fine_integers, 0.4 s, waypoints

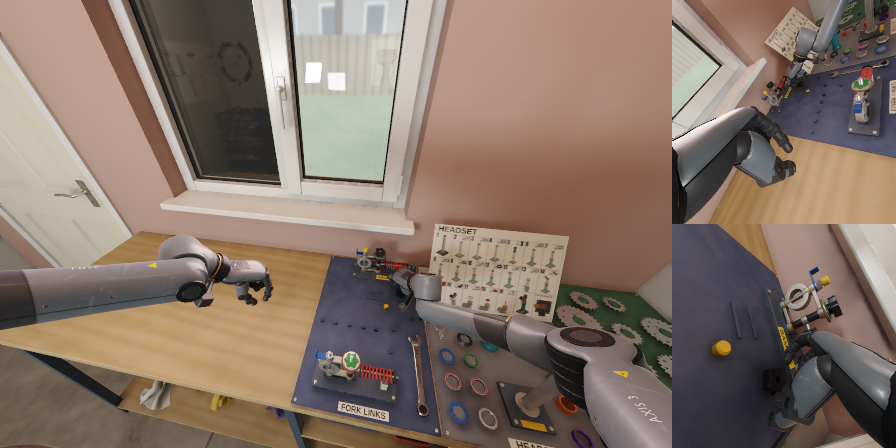R 720 -156 26, 25 -23 -94, 80 59 7, 26, tips 17 17 108, 27 76 109, 6 44 75, -13 40 66. L 469 267 232, 0 -1 -100, -73 68 -1, 3, tips 17 -32 123, 25 -60 125, 6 -44 75, -13 -40 66. Base. Camera 137 13 728, 81 12 -58, 15 -99 0
72036,-15621,2606,12806,24929,-1299,2615,1728,1719,10804,2665,7606,10881,560,4362,7510,-1310,4013,6634,46873,26688,23179,-12521,28807,-147,317,1705,-3240,12325,2469,-6019,12464,560,-4393,7464,-1309,-4002,6644,0,0,0

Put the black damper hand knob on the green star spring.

71947,-15659,709,12696,24983,-1280,2674,1687,1671,10804,2628,7614,10875,560,4339,7442,-1331,4010,6611,46853,26684,23190,-12519,28808,-148,308,1712,-3284,12335,2512,-6021,12465,560,-4395,7475,-1317,-4015,6613,-3,0,-2
